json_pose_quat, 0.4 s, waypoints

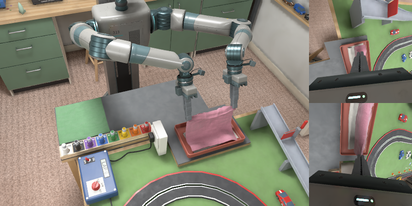R 700 127 163, 40 0 -92, 92 -1 40, 2. L 702 365 160, 40 -1 -92, 92 0 40, 2. Camera 1376 -290 1130, -62 23 -75, 33 94 1
{"right": {"position": [0.700, 0.127, 0.163], "rotation": [0.145, 0.695, 0.689, 0.146], "gripper": 0.002}, "left": {"position": [0.702, 0.365, 0.160], "rotation": [0.147, 0.694, 0.690, 0.140], "gripper": 0.002}}

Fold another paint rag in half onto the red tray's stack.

{"right": {"position": [0.676, 0.127, 0.139], "rotation": [0.137, 0.696, 0.691, 0.139], "gripper": 0.001}, "left": {"position": [0.679, 0.365, 0.137], "rotation": [0.140, 0.695, 0.692, 0.132]}}
